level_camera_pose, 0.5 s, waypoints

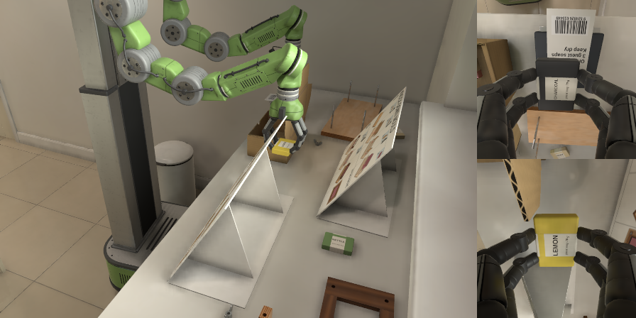R 136 583 1013, -1 100 -4, 92 -1 -39, 45, tips 19 -31 145, 18 31 146, -18 30 146, -18 -31 146. L 204 574 1474, 0 100 0, 39 0 92, 45, tips 18 31 146, 18 -30 146, -18 -30 146, -18 31 146. Base. Camera 723, 0 53 85, 100 0 0
R534646503499600496592499461045t500500500i500500500m500500500r500500500 L551643619500600500539500592045t500500500i500500500m500500500r500500500 B500500500

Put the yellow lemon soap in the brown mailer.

R514645515499600496597500474030t500527490i500460483m500461483r500541482 L551643619500600500539500592030t500474491i500539483m500540483r500460483
